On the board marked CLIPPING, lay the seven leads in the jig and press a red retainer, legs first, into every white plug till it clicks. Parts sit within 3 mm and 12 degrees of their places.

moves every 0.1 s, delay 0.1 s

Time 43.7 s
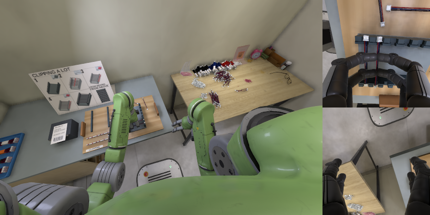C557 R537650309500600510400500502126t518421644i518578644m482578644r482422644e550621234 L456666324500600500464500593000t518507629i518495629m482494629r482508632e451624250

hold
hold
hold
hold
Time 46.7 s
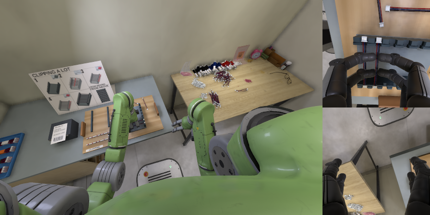C557 R537650309500600510400500502126t518421644i518578644m482578644r482422644e550621234 L455666325500600500464500593002t518510628i518492629m482492629r482511632e451624250

L499498501t500502502
L500496500t500501502
L500493499t500501501
L500493499i500499501m500499501
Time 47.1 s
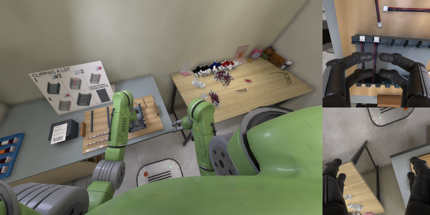C557 R537650309500600510400500502126t518421644i518578644m482578644r482422644e550621234 L455665325500600500464500593009t518513630i518487630m482487630r482514631e451624251

L500493499
L500495499
hold
L500499499
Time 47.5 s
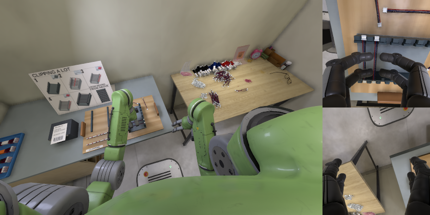C557 R537650309500600510400500502126t518421644i518578644m482578644r482422644e550621234 L455663325500600500464500593010t518513630i518487631m482487631r482514631e451622251

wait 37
L499495503
L498492507
L495493515
L492495523
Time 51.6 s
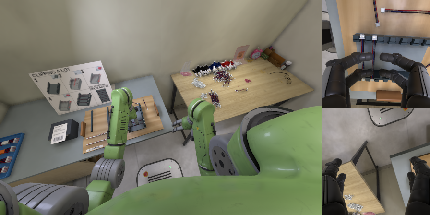C557 R537650309500600510400500502126t518421644i518578644m482578644r482422644e550621234 L455661327500600500464500593010t518513630i518487631m482487631r482514631e451621253

L490497531500503500500
L489499536501506500500
L488499538501511500500
L488499539501515500500
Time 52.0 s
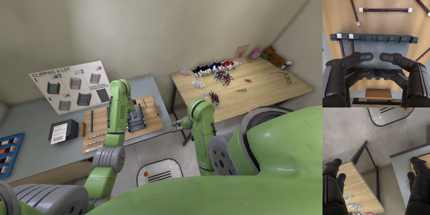C557 R537650309500600510400500502126t518421644i518578644m482578644r482422644e550621234 L451660339500600500468500595010t518513630i518487631m482487631r482514631e450618265

L487499540501517500500
L487501539501518500500
L489507537502518500500
L489513534502518500500
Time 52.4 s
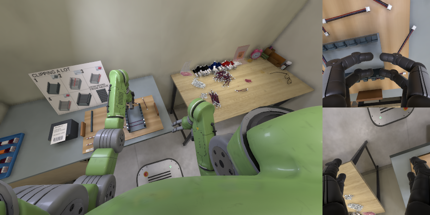C557 R537650308500600510400500502126t518421644i518578644m482578644r482422644e550621234 L445660357500600499492501600010t518513630i518487631m482487631r482514631e448612282

L491516528502518500500
L494516521502517500500
L496513514502513500500
L497509509502508500500
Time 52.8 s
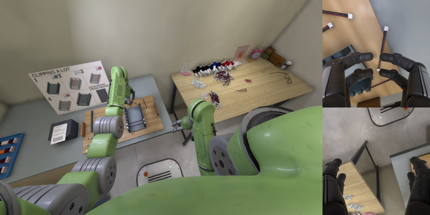C557 R537650308500600510400500502126t518421644i518578644m482578644r482422644e550621233 L441667369500600499518501598010t518513630i518487631m482487631r482514631e446608293

L498505504501504500500
hold
hold
hold
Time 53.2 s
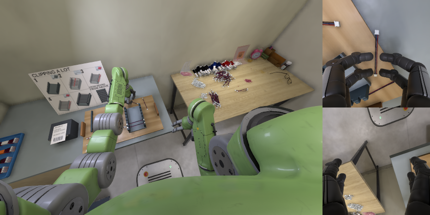C557 R537650308500600510400500502126t518421644i518578644m482578644r482422644e550621234 L440670372500600500526500597010t518513630i518487631m482487631r482514631e446607295

hold
hold
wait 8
L499506500
L498512500500501500500
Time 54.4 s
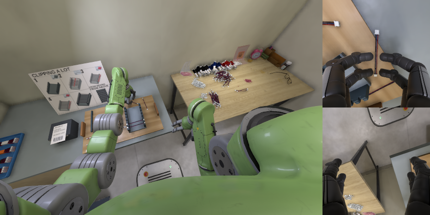C557 R537650308500600510400500502126t518421644i518578644m482578644r482422644e550620234 L440670372500600500526500597010t518513630i518487631m482487631r482514631e446607295

L498515499
L499513499
L500508499
L500502499
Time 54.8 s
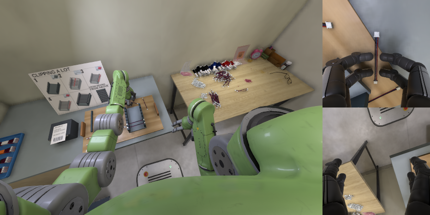C557 R537650308500600510400500502126t518421644i518578644m482578644r482422644e550620234 L439676372500600499527501596010t518513630i518487631m482487631r482514631e445609295

hold
hold
hold
hold
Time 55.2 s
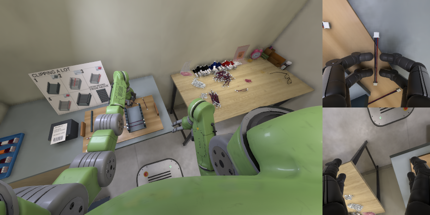C557 R537650308500600510400500502126t518421644i518578644m482578644r482422644e550621234 L439676372500600500527500596010t518513630i518487631m482487631r482514631e445609296

Lt500496500i500505500m500505500r500496500
Lt500495500r500495500
Li500505500m500505500r500495500
Lt500496500i500505500m500505500r500495500
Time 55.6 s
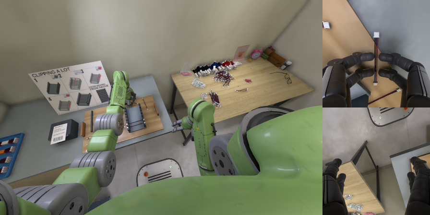C557 R537650308500600510400500502126t518421644i518578644m482578644r482422644e550621234 L439676372500600500527500596004t518510630i518490631m482490631r482511631e445609296

L500499499t500497500i500505500m500505500r500495500
L500498499t500499500i500501500r500495500
L500497499t500499498i500504497m500503497r500497497
L500496499t500498497i500506495m500506495r500495495
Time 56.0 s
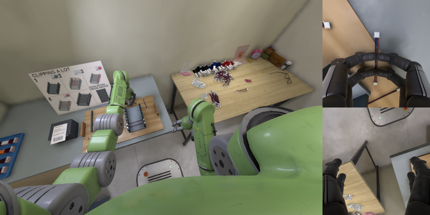C557 R537650308500600510400500502126t518421644i518578644m482578644r482422644e550621234 L439676372500600500527500596000t518508631i518492632m482492632r482508632e445609295

L500495499501497500500r500495496
L500494499501493500500i500505497r500495497
L500493499500488500500m500505497
L500493499500483500500
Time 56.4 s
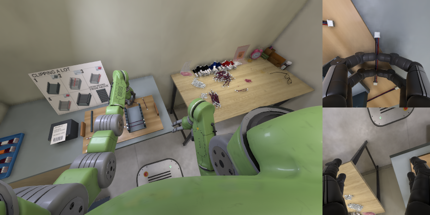C557 R537650308500600510400500502126t518421644i518578644m482578644r482422644e550620234 L439674372500600501522499598000t518508630i518493631m482493631r482508630e445609295

L500493499500481500500
L500493499500481500500
L500491499500481500500
L500491499500481500500
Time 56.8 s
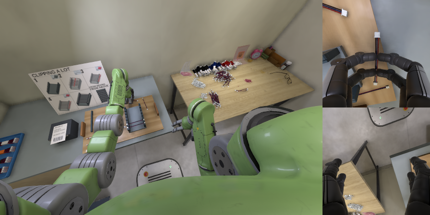C557 R537650308500600510400500502126t518421644i518578644m482578644r482422644e550620234 L439671372500600500495500600000t518508630i518493631m482492631r482508630e445609295

L500490499500481500500
L500489499500482500500
L500489498499481500500
L500489497499481500500
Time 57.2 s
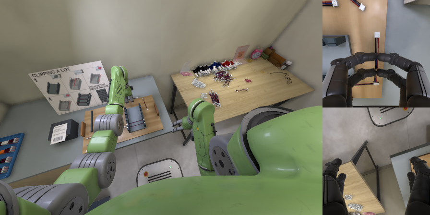C557 R537650308500600510400500502126t518421644i518578644m482578644r482422644e550620234 L439667372500600501467499594000t518508630i518493631m482492631r482508630e445609295

L501489496500481500500
L502490493500481500500
L503490491500481500500
L504492489500481500500
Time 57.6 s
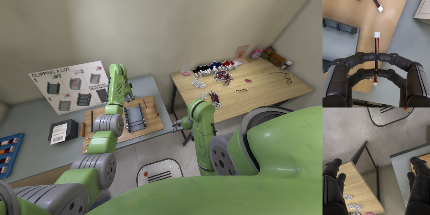C557 R537650308500600510400500502126t518421644i518578644m482578644r482422644e550620234 L440663371500600500441500581000t518508630i518493631m482492631r482508630e446609294

L504495489500481500500
L504497488500481500500
L505499488499481499500
L504499488499482500500
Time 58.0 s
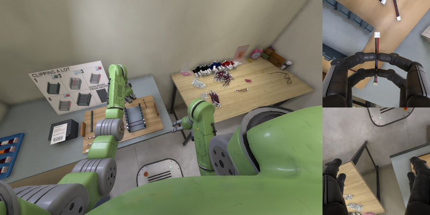C557 R537650308500600510400500502126t518421644i518578644m482578644r482422644e550620234 L442660366500600501420499560000t518508630i518493631m482492631r482508630e447612290

L504499487500482500500
L505500487500481500500
L505500487500481500500
L504500487499481500500
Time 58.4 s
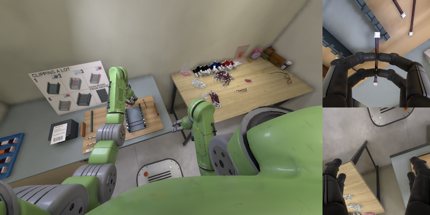C557 R537650308500600510400500502126t518421644i518578644m482578644r482422644e550620234 L444660361500600501406499535000t518508630i518493631m482492631r482508630e448615286

L504499488499481500500
L504499488500481500500t500498499m500506496
L504500487500481500500
L504500487500481500500
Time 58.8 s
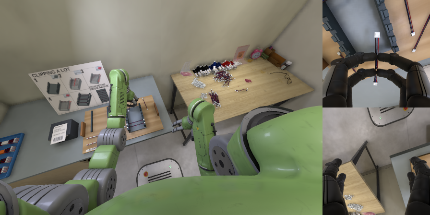C557 R537650308500600510400500502126t518421644i518578644m482578644r482422644e550620234 L446660356499600500400499507000t518508630i518493631m482493631r482508630e448618282

L505499488500481499500
L505500488499481499500
L504500488499481500500e502502491
L504499487500481500500e502499489
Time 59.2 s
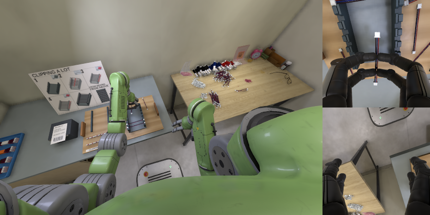C557 R537650308500600510400500502126t518421644i518578644m482578644r482422644e550620234 L448660351500600500403500478000t518508630i518493631m482493631r482508630e449621278

L504500487500481500500
L504500487500481500500
L504500487500481500500
L504499488500481500500
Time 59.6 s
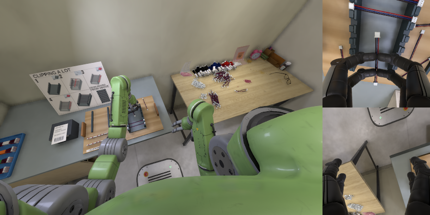C557 R537651309500600510400500502126t518421644i518578644m482578644r482422644e550622234 L450662346500600500413500451000t518508630i518493631m482493631r482508630e450624273

L504500488499482500500
L505500488499482500500
L505500488500481500500
L504499489500481500500
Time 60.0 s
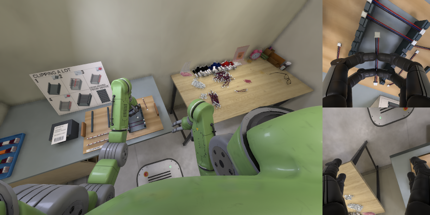C557 R537651309500600510400500502126t518421644i518578644m482578644r482422644e550622234 L452662341500600500430500428000t518508630i518493631m482493631r482508630e451626269

L503500489500481500500
L503500490500481500500
L503500490500481500500
L503500491500481499500
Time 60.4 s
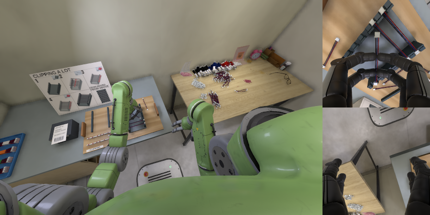C557 R537651309500600510400500502126t518421644i518578644m482578644r482422644e550622234 L453662337499600500454500411000t518508630i518493631m482493631r482508630e451628265

L503501492500481499500
L503501492499481500500
L502501493500481500500
L502502494500481500500
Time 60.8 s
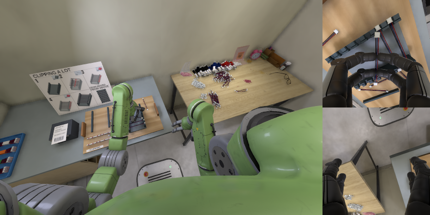C557 R537651309500600510400500502126t518421644i518578644m482578644r482422644e550622234 L455662333500600500482500402000t518508630i518493631m482493631r482508630e451628262

L502502495500481500500
L501502496500481500500
L501503496500481500500
L501503497500483500500
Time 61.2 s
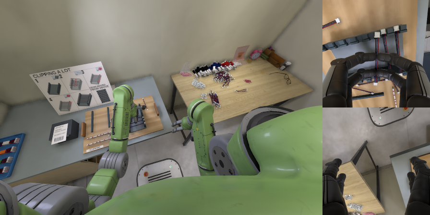C557 R537651309500600510400500502126t518421644i518578644m482578644r482422644e550622234 L455663331500600500511500401000t518508630i518493631m482493631r482508630e452629260

L500502498500487500500
L500502499500491500500
hold
hold
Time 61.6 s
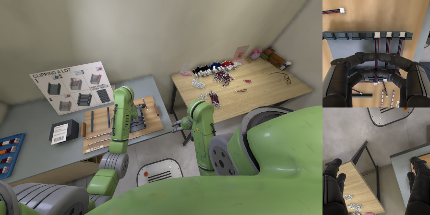C557 R537651309500600510400500502126t518421644i518578644m482578644r482422644e550622234 L455665331500600500531500405000t518508630i518493631m482493631r482508630e452630259

L500499499500500500500
hold
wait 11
L499501499500499500500
L499503499
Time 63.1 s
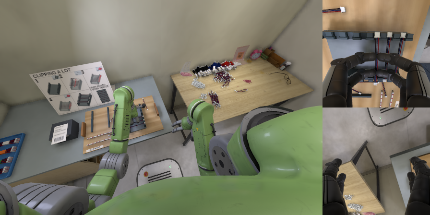C557 R537651309500600510400500502126t518421644i518578644m482578644r482422644e550622234 L455665331500600500532500405000t518508630i518493631m482493631r482508630e452630259

L500504500e500501499
L500504500e500500499
L500504499e500501498
L500504499e500501498
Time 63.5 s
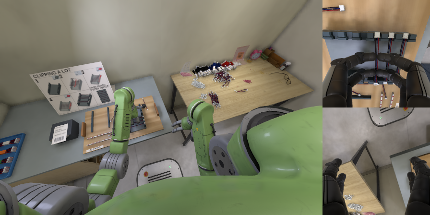C557 R537651309500600510400500502126t518421644i518578644m482578644r482422644e550622234 L455667331500600500533500405000t518508630i518493631m482493631r482508630e452631259

Le500500499
L500500499
hold
Lt500498500m500507495
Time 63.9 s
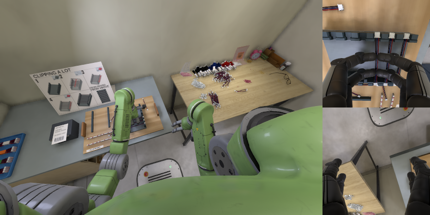C557 R537651309500600510400500502126t518421644i518578644m482578644r482422644e550622234 L455668331500600500533500405000t518508630i518493631m482493631r482508630e452631259

hold
hold
hold
hold
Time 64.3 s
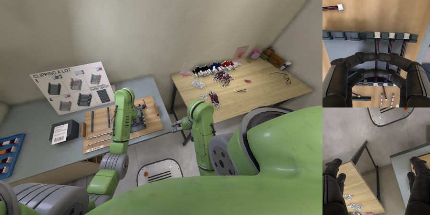C557 R537651309500600510400500502126t518421644i518578644m482578644r482422644e550622234 L455668331500600500533500405000t518508631i518493631m482493630r482508630e452631259

hold
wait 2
Li500504497m500505496r500496498
Lt500499500i500501499m500502499r500498499
Lt500501500i500499500m500499500r500501500
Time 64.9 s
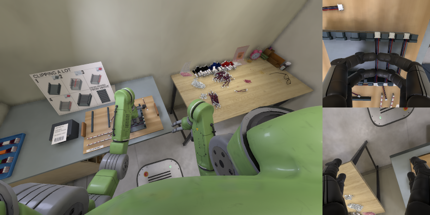C557 R537651309500600510400500502126t518421644i518578644m482578644r482422644e550622234 L455668331500600500533500405000t518508631i518493631m482493630r482508630e452631259

Lt500502500
L500498499t500503500i500498500m500498500r500502500
L500496499t500504500i500495500m500495500r500504500
L499495499i500494500m500495500r500504500
